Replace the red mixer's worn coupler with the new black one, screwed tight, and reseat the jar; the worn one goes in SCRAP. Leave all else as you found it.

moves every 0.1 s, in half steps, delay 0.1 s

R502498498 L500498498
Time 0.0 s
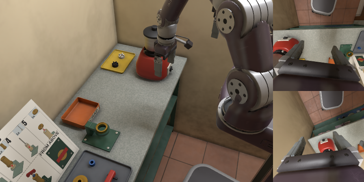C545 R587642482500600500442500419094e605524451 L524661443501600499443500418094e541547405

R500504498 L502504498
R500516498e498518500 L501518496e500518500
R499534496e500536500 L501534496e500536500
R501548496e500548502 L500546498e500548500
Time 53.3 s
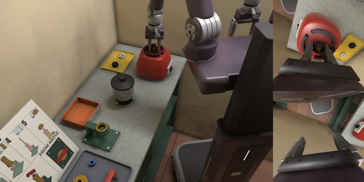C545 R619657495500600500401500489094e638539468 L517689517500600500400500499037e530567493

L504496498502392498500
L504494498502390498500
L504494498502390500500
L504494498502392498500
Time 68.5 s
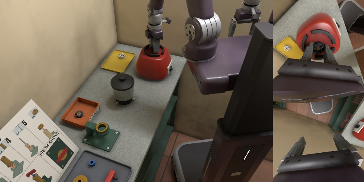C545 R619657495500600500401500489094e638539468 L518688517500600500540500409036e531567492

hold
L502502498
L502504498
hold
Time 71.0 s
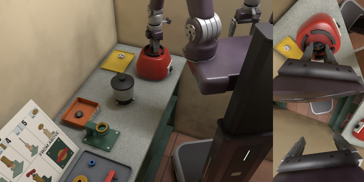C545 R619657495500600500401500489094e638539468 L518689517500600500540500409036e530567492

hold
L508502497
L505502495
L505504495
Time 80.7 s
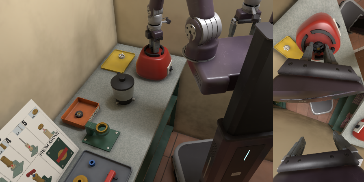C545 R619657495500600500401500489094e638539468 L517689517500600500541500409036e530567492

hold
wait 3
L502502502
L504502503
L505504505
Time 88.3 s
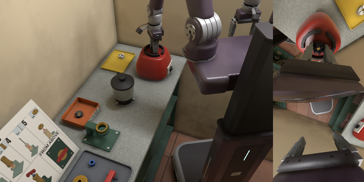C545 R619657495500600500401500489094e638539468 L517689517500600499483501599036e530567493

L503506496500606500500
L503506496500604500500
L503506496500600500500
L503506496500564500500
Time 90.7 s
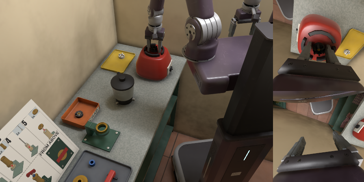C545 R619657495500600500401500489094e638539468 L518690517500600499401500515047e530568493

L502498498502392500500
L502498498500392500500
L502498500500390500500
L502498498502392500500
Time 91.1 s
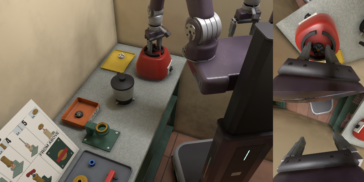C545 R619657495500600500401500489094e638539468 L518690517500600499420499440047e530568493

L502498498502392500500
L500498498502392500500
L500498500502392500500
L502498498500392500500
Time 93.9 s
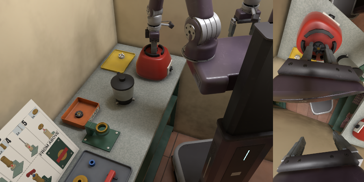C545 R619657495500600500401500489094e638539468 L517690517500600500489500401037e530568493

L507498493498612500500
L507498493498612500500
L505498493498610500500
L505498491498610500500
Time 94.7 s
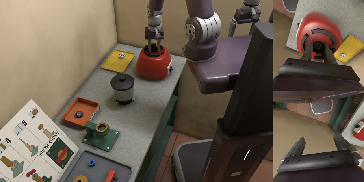C545 R619657495500600500401500489094e638539468 L518690518501600500401501515037e530568493

L501498492498610502500
L501498492498610502500
L501498492500612502500
L499498492500610502500
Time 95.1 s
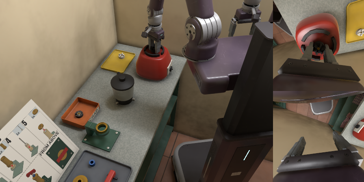C545 R619657495500600500401500489094e638539468 L518690517501600499441501581037e530568493

L499498494500610502500
L499498494500610502500
L499498494500612502500
L499498496500610502500
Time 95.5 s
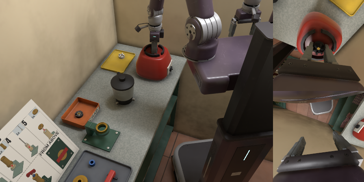C545 R619657495500600500401500489094e638539468 L518690517501600499508501600037e530568493

L499498496500602502500
L499498496500566502500
hold
hold
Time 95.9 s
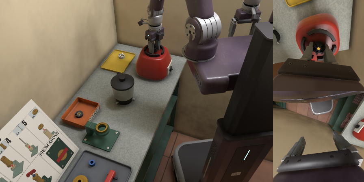C545 R619657495500600500401500489094e638539468 L518690517500600499576500565037e530568493

hold
L500498498500496502510
L500498498500490502500
L500498498500472502500
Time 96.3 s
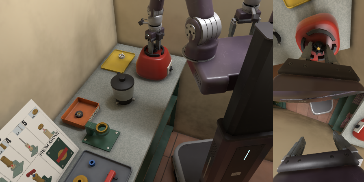C545 R619657495500600500401500489094e638539468 L518690517500600499576500565047e530568493

L502498498500452500500
L502498500502424500500
L500498500502404500500
L500498498500394500500
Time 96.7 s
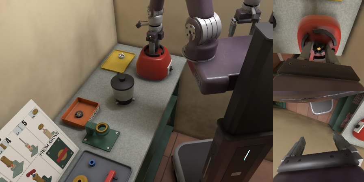C545 R619657495500600500401500489094e638539468 L518690517500600500543500590047e530568493

L502498498500392500500
L502498498500392500500
L502498498500390500500
L502498498500390500500
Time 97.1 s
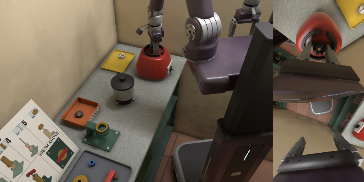C545 R619657495500600500401500489094e638539468 L518690517500600499467501594047e530568493

L502498500500392500500
L502498500500394500500
L502498498500390500500
L502498498500392500500
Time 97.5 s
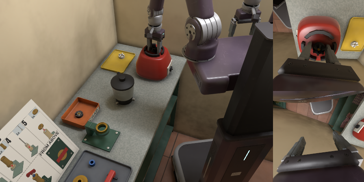C545 R619657495500600500401500489094e638539468 L518690517500600499410501543047e530568493

L502498498500392500500
L502498498500394500500
L500498498502390500500
L500498498502390502500
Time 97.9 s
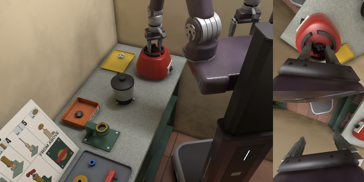C545 R619657495500600500401500489094e638539468 L518690517500600499406500466047e530568493

L502498498500392500500
L502498500500392500500
L502500500500390500500
L502500498502392500500
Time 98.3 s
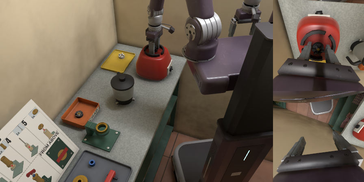C545 R619657495500600500401500489094e638539468 L518690517500600499458499409047e530568493

L502498498502392500500
L502496498502390500500
L502498498500394500500
L502498498500392500500
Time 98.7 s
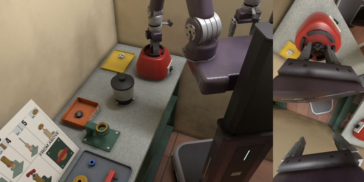C545 R619657495500600500401500489094e638539468 L518690517500600499535499406047e530568493

L502498498500390500500
L502498498502392500500
L502498498502394502500
L502498498500392502500
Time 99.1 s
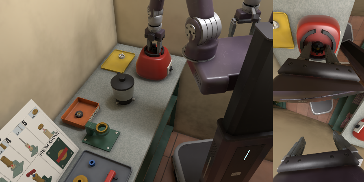C545 R619657495500600500401500489094e638539468 L518690517500600499587499450047e530568493

L502498500500396500500
L500498500500422500500
L500498498500452500460
L502498498500482500460
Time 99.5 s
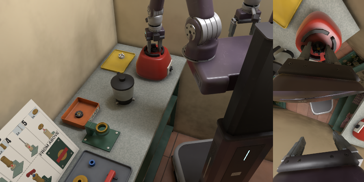C545 R619657495500600500401500489094e638539468 L518690517500600499598500521046e530568493

L502498498500504500463
L502498498500528500500
L502498498500550500500
L502498498500578500500
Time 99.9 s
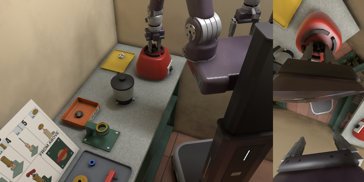C545 R619657495500600500401500489094e638539468 L518690517500600499598500518036e530568493

L502498498500600500500
L504498498500608500500
L504498498500608500500
L504498498500610500500
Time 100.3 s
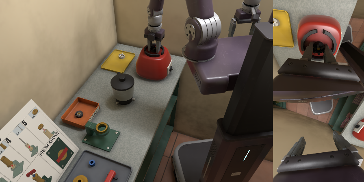C545 R619657495500600500401500489094e638539468 L517690517500600499584500446036e530568493

L506498497500612500500
L506498497498612500500
L505498495498610500500
L505498495500610500500
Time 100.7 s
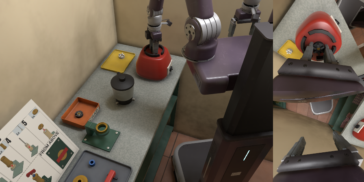C545 R619657495500600500401500489094e638539468 L517690517500600500519500402036e530568493

L505498495498612500500
L505498495498612500500
L505498493498612500500
L505498493498610500500
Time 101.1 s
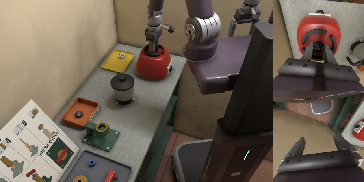C545 R619657495500600500401500489094e638539468 L517690517500600500451500413036e530568493

L505498493498610500500
L505498493498612502500
L505498491498610502500
L503498492498610502500
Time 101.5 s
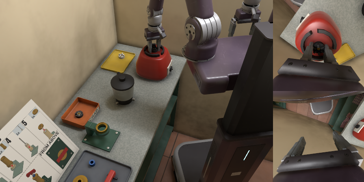C545 R619657495500600500401500489094e638539468 L517690518501600500401501485036e530568493

L503498492498612502500
L503498492498612502500
L501498492498610502500
L501498492498610502500
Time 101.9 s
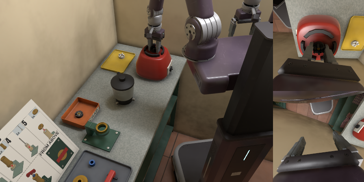C545 R619657495500600500401500489094e638539468 L518690518501600500420501561036e530568493

L501498492500610502500
L501498494500610502500
L499498494500612502500
L499498494500610502500
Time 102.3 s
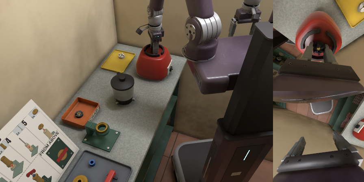C545 R619657495500600500401500489094e638539468 L518690517501600499487501599036e530568493

L499498494500612502500
L499498496500610502500
L499498496500602502500
L499498496500566500500
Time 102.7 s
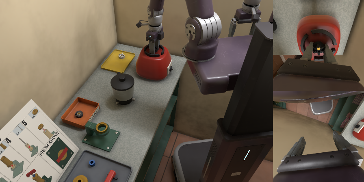C545 R619657495500600500401500489094e638539468 L518690517500600499563501578036e530568494

hold
hold
hold
L502498498500496500511
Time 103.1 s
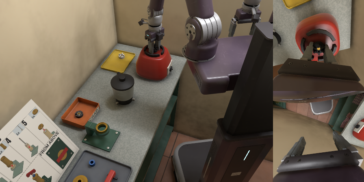C545 R619657495500600500401500489094e638539468 L518690517500600499577500564036e530568494

L502498498500490500500
L502498498500472500500
L500498498500452502500
L500498498500424502500
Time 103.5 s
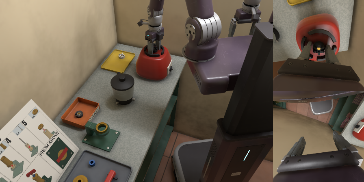C545 R619657495500600500401500489094e638539468 L518690517500600499567501574047e530568494

L502498498502404500500
L502498500502392500500
L502498500500392500500
L502498498500392500500
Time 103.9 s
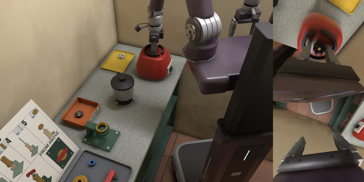C545 R619657495500600500401500489094e638539468 L518690517500600499504501600047e530568493

L502498498500392500500
L500498498500392500500
L500498500500392500500
L502498498502392500500
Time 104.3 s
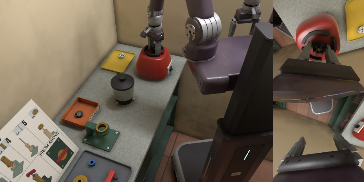C545 R619657495500600500401500489094e638539468 L518690517500600499440501580047e530568493

L502498498502392500500
L502498498500390500500
L502498500500392500500
L502498500500392500500
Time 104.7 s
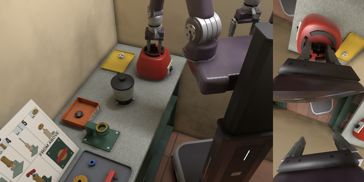C545 R619657495500600500401500489094e638539468 L518690517500600499400500505047e530568493

L502498498500390500500
L502498498500390500500
L502498498502394500500
L502498498502392500500
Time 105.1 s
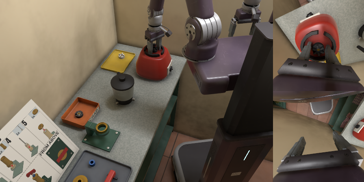C545 R619657495500600500401500489094e638539468 L518690517500600499427499432047e530568493

L502498498500392500500
L500498498500392500500
L500498500500394500500
L502498498502392500500
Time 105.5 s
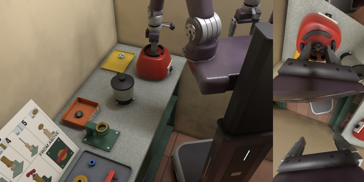C545 R619657495500600500401500489094e638539468 L518690517500600499486499401047e530568493

L502498498502392500500
L502498498500390500500
L502498500500392500500
L502498498500390502500
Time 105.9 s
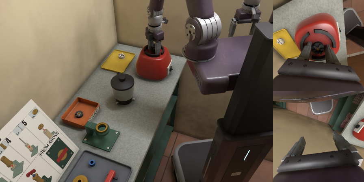C545 R619657495500600500401500489094e638539468 L518690517500600499560499420047e530568493

L502498498500392502500
L502498498502392500500
L502498498502396500500
L502498498500420500500
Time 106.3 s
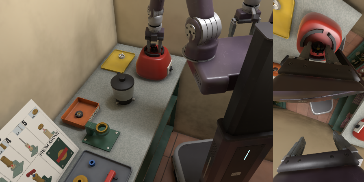C545 R619657495500600500401500489094e638539468 L518690517500600499600500496047e530568493

L502498500500452500460
L502498500500482500460
L502498498500506500462
L502498498500528502500
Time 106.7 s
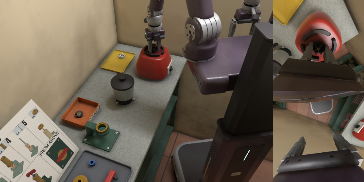C545 R619657495500600500401500489094e638539468 L518690517500600499597500526037e530568493

L502498498500548500500
L502498498500578500500
L502498498500600502500
L504498498500608500500
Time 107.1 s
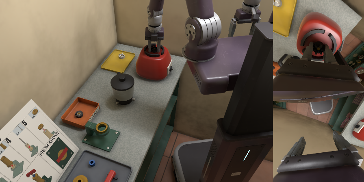C545 R619657495500600500401500489094e638539468 L517690517500600499600500492036e530568493

L504498498500610500500
L504498498500610502500
L504498498498612502500
L506498497500610502500
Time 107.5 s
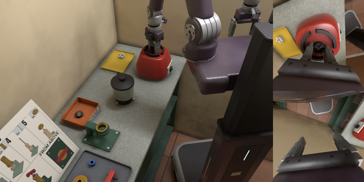C545 R619657495500600500401500489094e638539468 L517690517500600500564499423036e530568493

L505498495500610500500
L505498495500612500500
L505498495498612500500
L505498495498610500500
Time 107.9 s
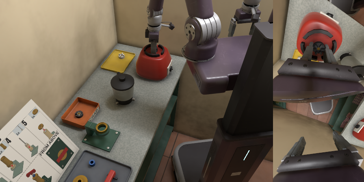C545 R619657495500600500401500489094e638539468 L517690517500600500480500402036e530568493

L505498493500612500500
L505498493498612500500
L505498493498612502500
L505498493498610502500
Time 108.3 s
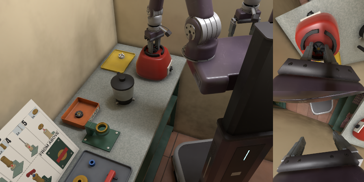C545 R619657496500600500401500489094e638539468 L517690518500600500421500439036e530568493

L505498491498608502500
L503498492498612502500
L503498492498612502500
L503498492498610502500
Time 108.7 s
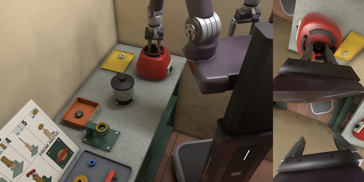C545 R619657496500600500401500489094e638539468 L518690518501600500403501525036e530568493

L501498492498608502500
L501498492498612502500
L501498492498610502500
L501498494500610502500
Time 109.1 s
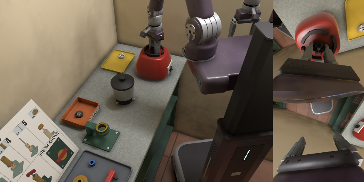C545 R619657495500600500401500489094e638539468 L518690517501600499442501581036e529568494

L499498494500612502500
L499498494500612502500
L499498494500610502500
L499498496500612502500
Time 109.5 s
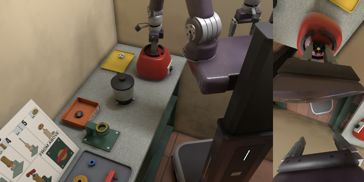C545 R619657495500600500401500489094e638539468 L518690517501600499517501598036e529568494

L499498496500602502500
L499498496500566502500
L499498496500526502500
hold
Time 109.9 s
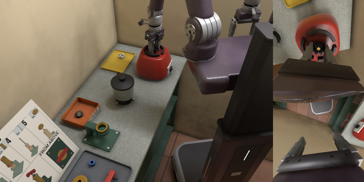C545 R619657495500600500401500489094e638539468 L518690517500600499577500564036e530568494

hold
L502498498500494502510
L502498498500488502500
L500498498502472502500
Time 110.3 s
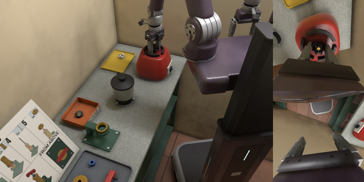C545 R619657495500600500401500489094e638539468 L518690517500600499576501565046e530568494

L500498498502452500500
L502498498500424500500
L502498498500404500500
L502498500500394500500
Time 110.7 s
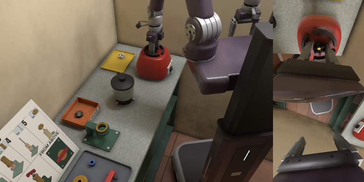C545 R619657495500600500401500489094e638539468 L518690517500600499543501591046e530568494

L500498498500392500500
L500498498500390500500
L502498498500390500500
L502498500500392502500
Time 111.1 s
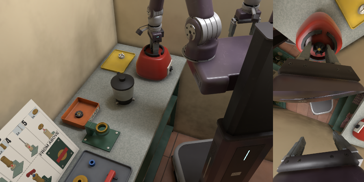C545 R619657495500600500401500489094e638539468 L518690517500600499476501597046e529568494

L502498500500390502500
L502498498502390500500
L502498498502392500500
L502498498500390500500
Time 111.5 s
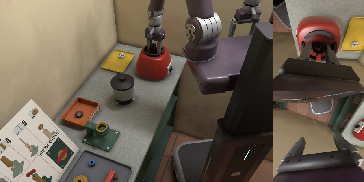C545 R619657495500600500401500489094e638539468 L518690517500600500409500543046e530568493

L502498500500392500500
L502498500502392500500
L500498498502392500500
L500498498500392500500
